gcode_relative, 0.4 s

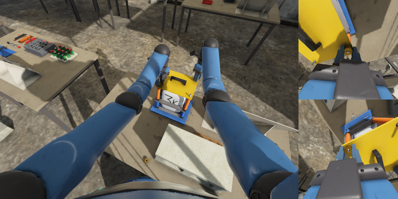R 711 -303 296, -1 -1 -100, -71 70 0, 24. L 667 -62 294, 1 0 -100, -48 88 0, 26. Base. Head 0 54. Camera 103 -1 910, 58 0 -81, 0 -100 0

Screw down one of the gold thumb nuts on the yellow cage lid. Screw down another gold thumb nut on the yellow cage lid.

T1 G91 G1 X0.0 Y-0.1 Z0.0 A-0.1 B0.0 C-34.6 S36.1
T2 G91 G1 X-0.4 Y-0.2 Z-0.2 A-0.1 B0.1 C-34.8 S40.7
